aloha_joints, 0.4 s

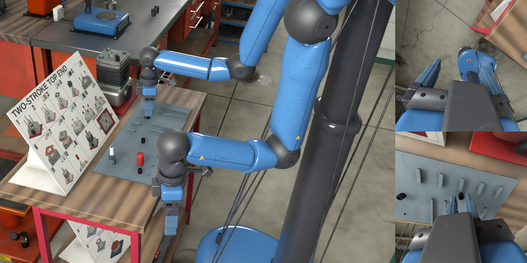R joints 7 7 86 0 -93 -19, 480 -267 842, 0 0 -100, 20 -98 0, 21. L joints 26 -7 120 0 -113 -16, 347 347 940, 0 0 -100, 17 -99 0, 94. Torso joints 775. Base. Camera 309 1145 1775, -1 -81 -58, -100 -4 8
[0.456, -0.126, 2.096, -0.002, -1.971, -0.285, 1.00, 0.127, 0.130, 1.500, -0.001, -1.631, -0.328, 0.23, 0.775, 0.000, 0.000, 0.000]

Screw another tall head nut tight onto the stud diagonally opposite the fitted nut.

[0.456, -0.126, 2.096, -0.002, -1.971, -0.285, 1.00, 0.127, 0.132, 1.460, -0.001, -1.591, -0.327, 0.00, 0.775, 0.000, 0.000, 0.000]
